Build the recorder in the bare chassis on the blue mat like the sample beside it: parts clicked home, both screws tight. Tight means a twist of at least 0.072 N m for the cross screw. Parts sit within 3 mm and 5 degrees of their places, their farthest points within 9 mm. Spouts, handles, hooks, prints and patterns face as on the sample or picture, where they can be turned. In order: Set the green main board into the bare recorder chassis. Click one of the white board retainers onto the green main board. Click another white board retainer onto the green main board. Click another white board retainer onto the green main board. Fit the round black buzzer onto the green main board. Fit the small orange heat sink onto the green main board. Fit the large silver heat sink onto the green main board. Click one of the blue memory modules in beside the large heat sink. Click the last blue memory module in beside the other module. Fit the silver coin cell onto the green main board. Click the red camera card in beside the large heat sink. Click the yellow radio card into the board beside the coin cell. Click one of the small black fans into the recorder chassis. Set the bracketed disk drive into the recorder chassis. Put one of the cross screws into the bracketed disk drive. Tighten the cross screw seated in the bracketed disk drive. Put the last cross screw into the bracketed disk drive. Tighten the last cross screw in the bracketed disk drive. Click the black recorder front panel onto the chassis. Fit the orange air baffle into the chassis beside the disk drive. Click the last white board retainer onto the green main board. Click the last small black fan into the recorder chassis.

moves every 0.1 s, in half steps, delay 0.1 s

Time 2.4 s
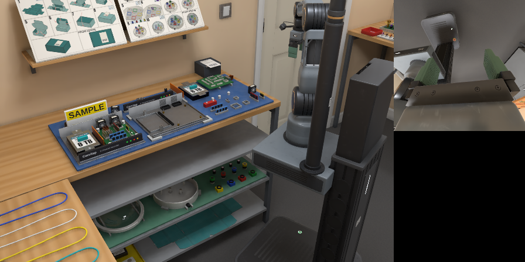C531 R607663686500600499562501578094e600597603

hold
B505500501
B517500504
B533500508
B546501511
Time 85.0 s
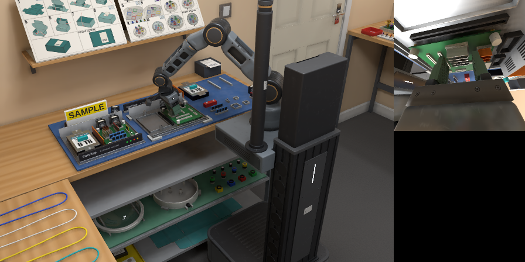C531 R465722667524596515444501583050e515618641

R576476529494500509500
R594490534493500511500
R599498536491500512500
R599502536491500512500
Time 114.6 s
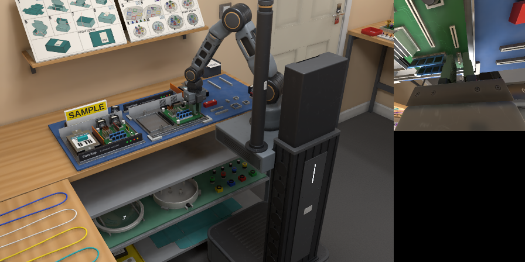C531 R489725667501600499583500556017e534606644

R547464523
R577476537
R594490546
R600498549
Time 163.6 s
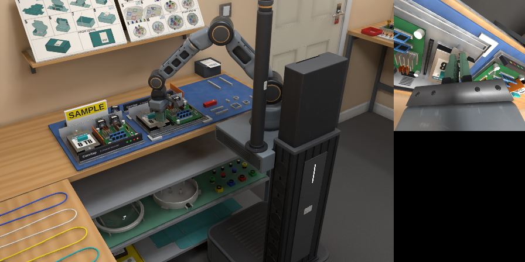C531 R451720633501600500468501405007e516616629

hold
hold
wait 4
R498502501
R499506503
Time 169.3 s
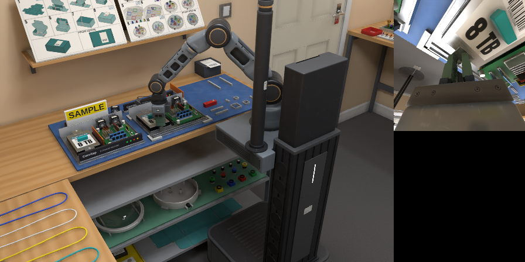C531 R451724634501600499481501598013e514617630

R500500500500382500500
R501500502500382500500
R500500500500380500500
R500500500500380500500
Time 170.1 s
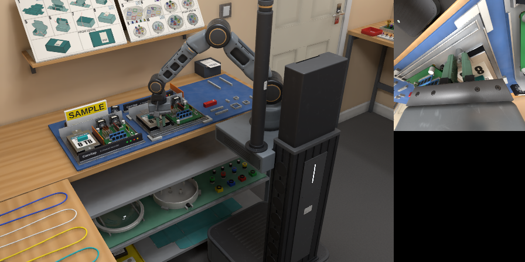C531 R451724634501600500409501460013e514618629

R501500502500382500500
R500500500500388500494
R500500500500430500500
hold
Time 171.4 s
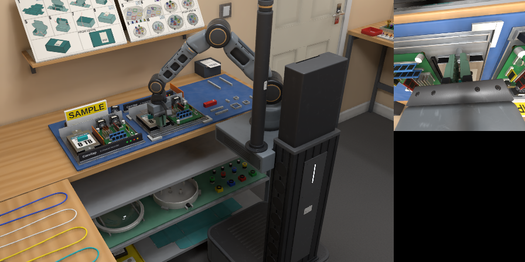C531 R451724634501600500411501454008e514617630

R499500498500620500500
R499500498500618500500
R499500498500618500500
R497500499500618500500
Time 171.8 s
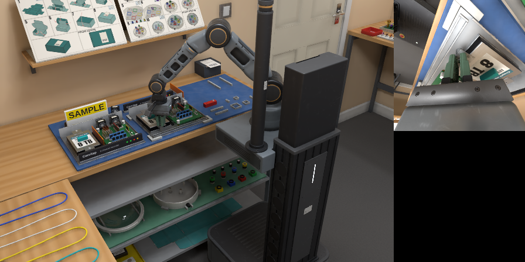C531 R451724634501600500409501541008e514617630

R497500499500620500500
R497500499500620500500
R497500499501618502500
R496500500501618502500
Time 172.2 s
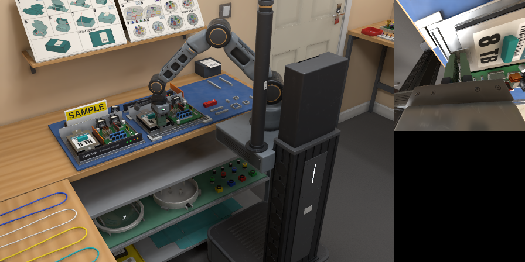C531 R452724634501600500476500597008e514617629

R496500500500618500500
R496500500500618500500
R496500500501618502500
R497500502501618502500
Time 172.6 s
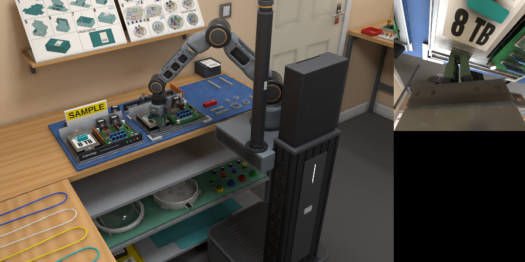C531 R452724633502600500560499580008e514617629

R497500502501620502500
R497500502500618500500
R498500504500618500500
R498500504501620502500
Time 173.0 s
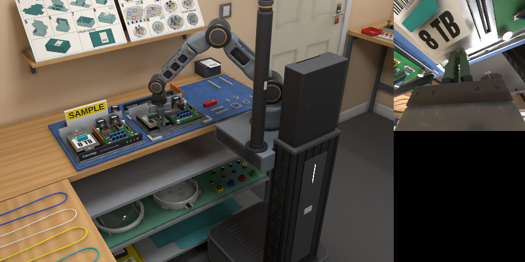C531 R451724633502600499600498503008e514618629

R498500504503620501500
R499500503502618499500
R499500503500618500500
R499500503501618502500
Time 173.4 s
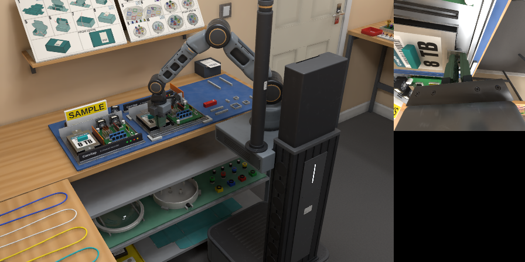C531 R451724633501600499565499424008e514618629

R499498503502604499505
R501498502500520500500
R501498502500430500500
R501498502500388500500
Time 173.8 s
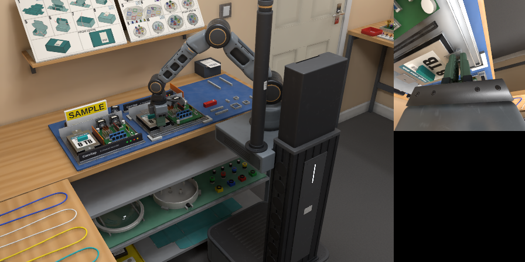C531 R451724633501600500550499413010e514618629

R501500502500380500500
R501500502500380500500
R500500500500380500500
R500500500498382501500
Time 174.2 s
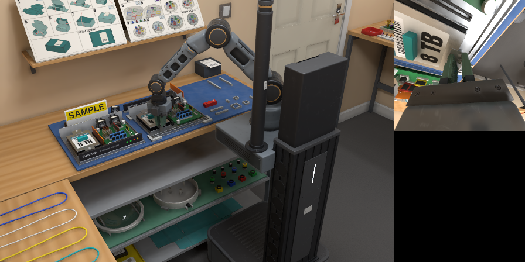C531 R451724634502600500599499486013e514618629

R500500500498382501500
R500500500500382500500
R500500500500380500500
R500500500500380500500
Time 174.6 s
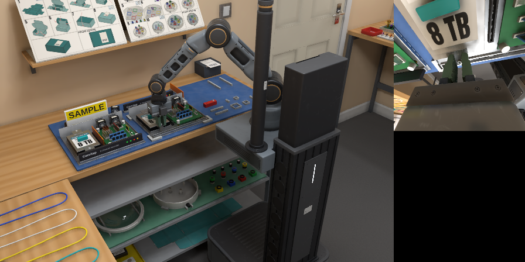C531 R451724634501600500573499568013e514617629

R500500500500380500500
R500500500500382500500
R500500500500382500500
R500500500500382500500
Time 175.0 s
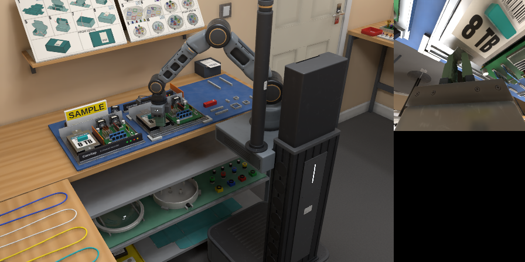C531 R451724634501600500492500600013e514617629

R500500500500382500500
R500498500500380500500
R500498500500380500500
R500500500500382500500
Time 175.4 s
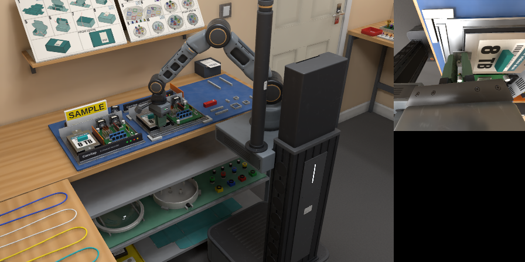C531 R451724634501600500417501556013e514617629

R500500500500382500500
R501500502500382500500
R501500502500380500500
R500500500500382500500
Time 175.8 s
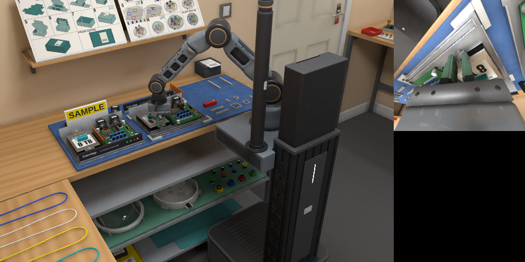C531 R451724634501600500405501470013e514617629

R500500500500382500500
R500500500500382500500
R500500500500390500494
R500500500500430500500
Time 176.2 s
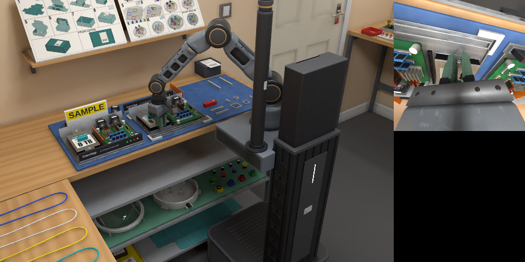C531 R451724634501600500461500408013e514617629

hold
hold
hold
hold
R500500500500550500500
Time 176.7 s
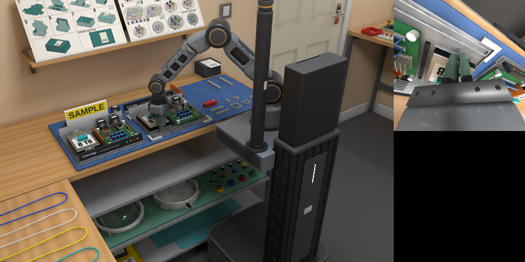C531 R451724634501600500471500404008e514617629

R500500500500598500500
R500500500500616500500
R500500500500618500500
R500500500500620500500
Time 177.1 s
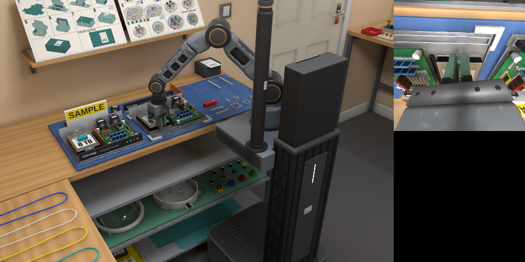C531 R451724634501600500417501445008e514617630

R499500498500618500500
R499500498500618500500
R499500498500618500500
R497500499500620500500
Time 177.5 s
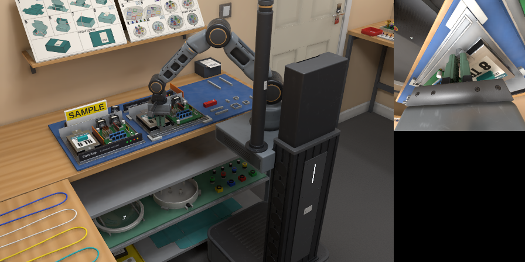C531 R451724634501600500405501531008e514617630

R497500499500620500500
R497500499500618500500
R497500499501618502500
R496500500501620502500
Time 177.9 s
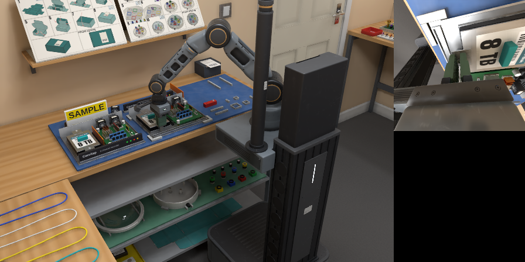C531 R452724634502600500465501594008e514617629

R496500500500618500500
R496500500500618500500
R496500500501618502500
R497500502501620502500
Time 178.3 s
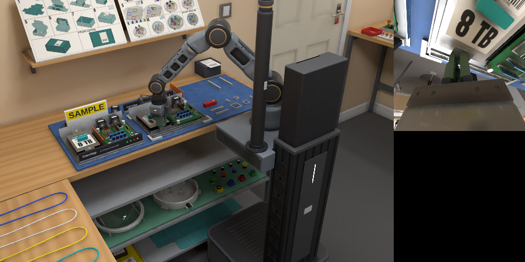C531 R451724633502600500551499586008e514618629

R497500502501618502500
R497500502501618502500
R497500502501618502500
R498500504500620500500
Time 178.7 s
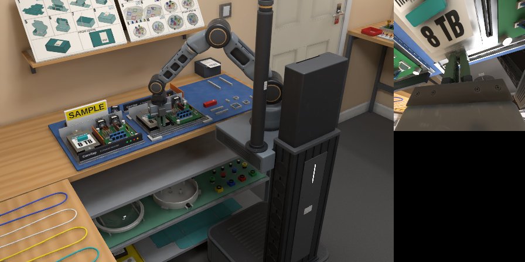C531 R451724633501600500599499514008e514618629

R498500504500620500500
R499500503501618502500
R499500503503618501500
R499500503502618499500
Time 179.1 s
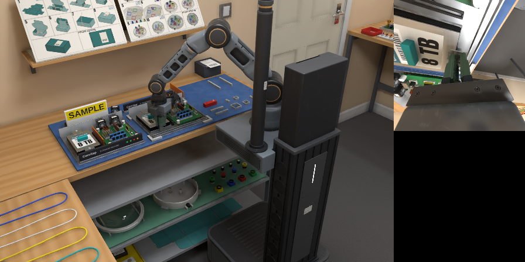C531 R451724633501600499572499431008e514618629

R499500503500602500505
R501500502500520500500
R501500502500432500500
R501500502500388500500
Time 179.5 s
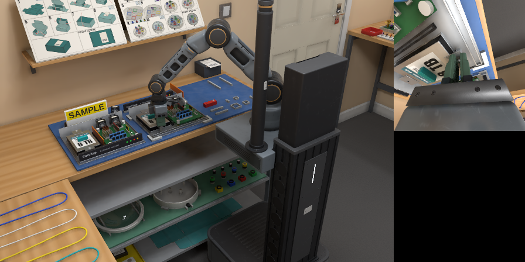C531 R451724634501600499541499409013e514618630

R500500500500380500500
R500500500500380500500
R500500500500380500500
R500498500498382501500
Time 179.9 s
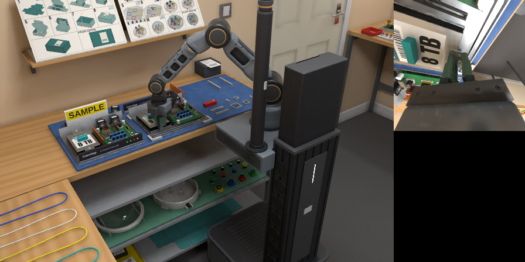C531 R451724634501600500597499475013e514618629

R500498500498382501500
R501500502500382500500
R500500500500380500500
R500500500500380500500
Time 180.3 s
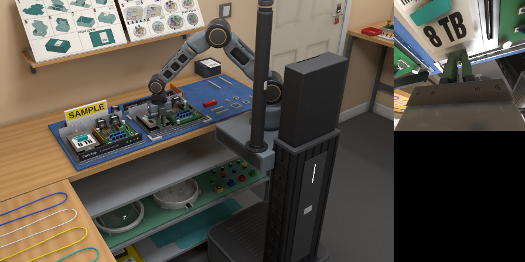C531 R451724634501600500580499560013e514618630

R500500500500382500500
R500500500500382500500
R500500500500382500500
R500500500500380500500
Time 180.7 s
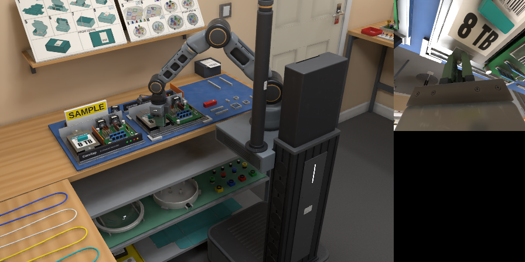C531 R451724634501600500504500600013e514618629

R500500500500380500500
R500500500500382500500
R500500500500382500500
R500500500500382500500
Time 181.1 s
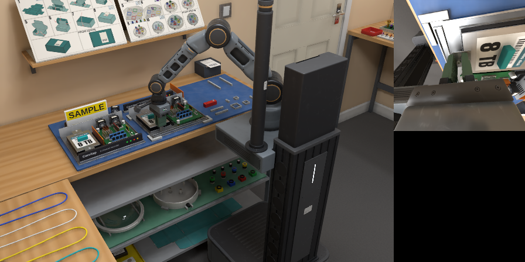C531 R451724634501600500424501565013e514618629

R500500500500380500500
R501500502500380500500
R501500502500382500500
R500500500500382500500
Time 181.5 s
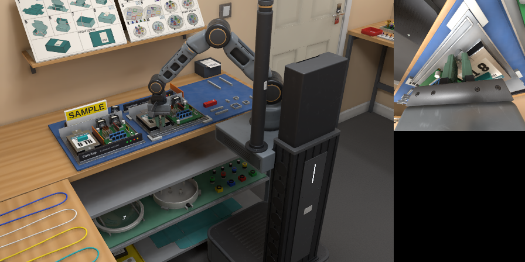C531 R451724634501600500402501481013e514618629

R500500500500380500500
R500500500500380500500
R500498500500390500494
R500498500500432500500
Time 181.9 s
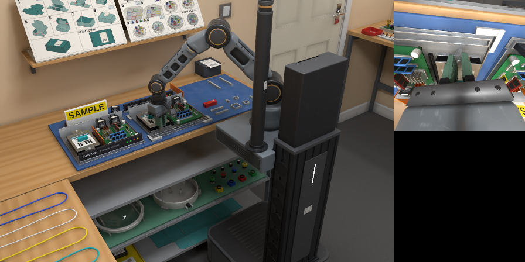C531 R451724634501600500453501412013e514618629

R500500500500476500500
hold
hold
hold
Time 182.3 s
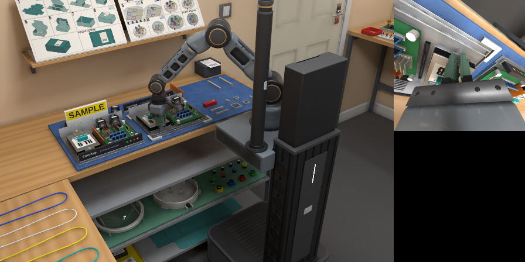C531 R451724634501600500472500404008e514617629

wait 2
R500500500500550500500
R500500500500600500500
R500500500500616500500
R500500500500618500500
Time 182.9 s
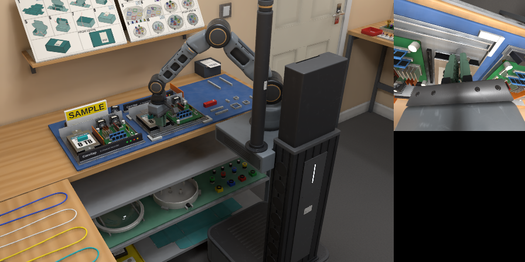C531 R451724634501600500431501428008e514618629

R500500500500620500500
R499500498500620500500
R499500498500618500500
R499500498500618500500
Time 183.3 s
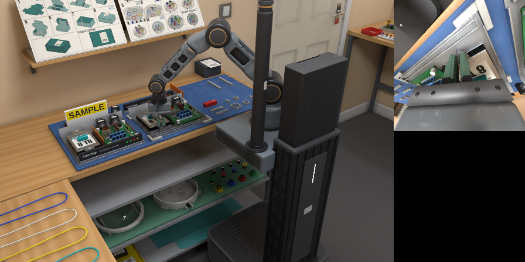C531 R451724634501600500400501509008e514618630

R497500499500620500500
R497500499500620500500
R497500499501618502500
R497500499501618502500
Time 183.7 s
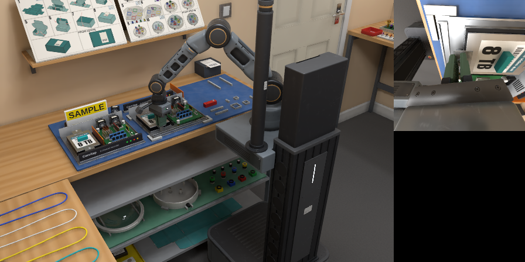C531 R451724634502600500445501583008e514617629

R496500500501620502500
R496500500500620500500
R496500500500618500500
R496500500501618502500
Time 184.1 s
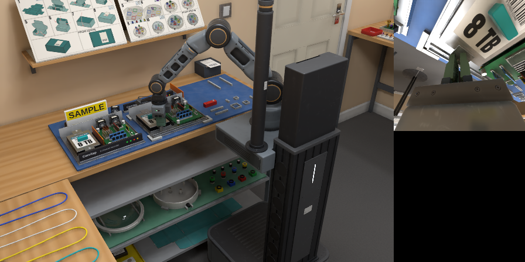C531 R452724633502600500531500595008e514618629

R497500502501618502500
R497500502501620502500
R497500502501620502500
R497500502501618502500
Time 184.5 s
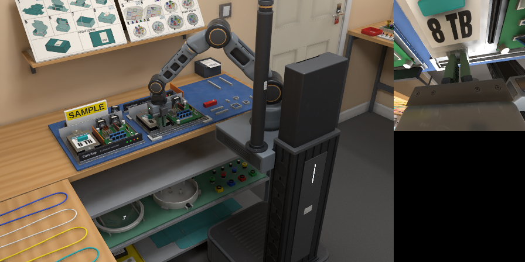C531 R451724633502600500594498535008e514618629

R498500504501618502500
R499500503500620500500
R499500503500618500500
R499500503502618499500
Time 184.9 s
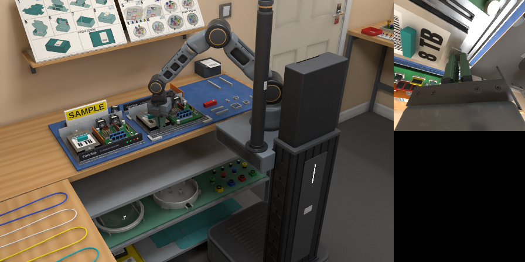C531 R451724633501600499586498449008e514618629

R499500503502620499500
R499500503501604502505
R501500502501520502500
R501500502500430500500
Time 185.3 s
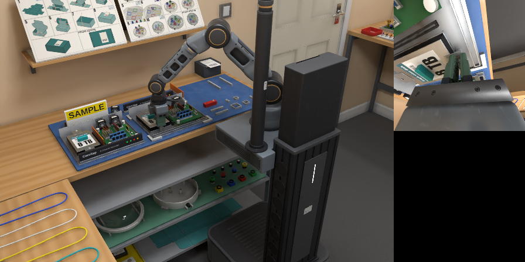C531 R451724633501600499528499404008e514618630

R501500502500388500500
R501500502500380500500
R500500500500380500500
R500500500500380500500
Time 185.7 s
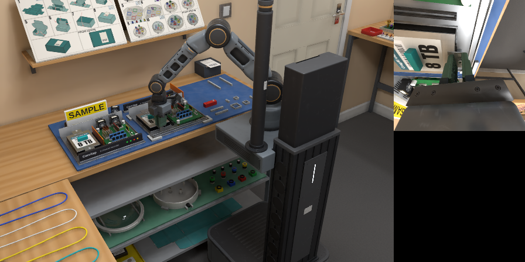C531 R451724634501600500589499454013e514618630

R500500500500382500500
R500500500500382500500
R500500500500380500500
R500500500500380500500
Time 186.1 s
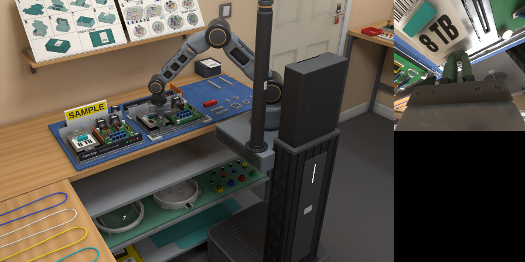C531 R451724634501600500592499540013e514618629

R500500500498382501500
R500500500498382501500
R500500500500382500500
R500500500500380500500
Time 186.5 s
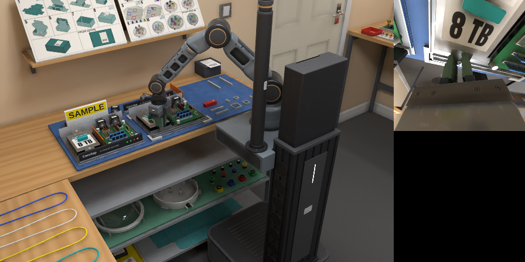C531 R451724634501600499526500597013e514618630

R500500500500380500500
R501500502500382500500
R500498500500382500500
R500500500500382500500
